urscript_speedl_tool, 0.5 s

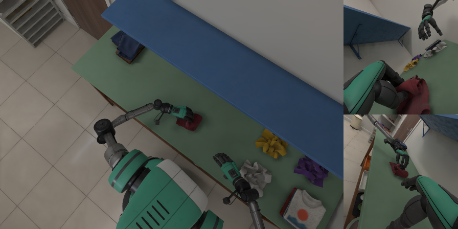R 259 1110 18, -13 97 22, -45 -26 85, 96, tips 15 -12 123, 21 106 124, 4 107 125, -13 107 121, -28 104 102. L 111 1175 292, 69 69 -23, -65 73 21, 7, tips 15 -29 124, 21 -51 126, 3 -51 127, -13 -50 123, -28 -50 109. Base. Camera 1219, 0 96 27, 100 0 0

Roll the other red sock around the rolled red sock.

speedl(in_tool([0.000, 0.000, 0.000, 0.00, 0.00, 0.00]), a=5) # right
rq_move(0) # right
set_thumb([0.000, 0.000, 0.000]) # right
set_index([0.000, 0.000, 0.000]) # right
set_middle([0.000, 0.000, 0.000]) # right
set_ring([0.000, 0.000, 0.000]) # right
set_little([0.000, 0.000, 0.000]) # right
speedl(in_tool([0.000, 0.000, 0.000, 0.00, 0.00, 0.00]), a=5) # left
rq_move(160) # left
set_thumb([-0.008, 0.092, 0.033]) # left
set_index([0.002, -0.087, 0.017]) # left
set_middle([-0.002, -0.065, 0.009]) # left
set_ring([0.001, -0.042, -0.002]) # left
set_little([0.002, -0.036, -0.002]) # left
set_base([0.000, 0.000, 0.000])
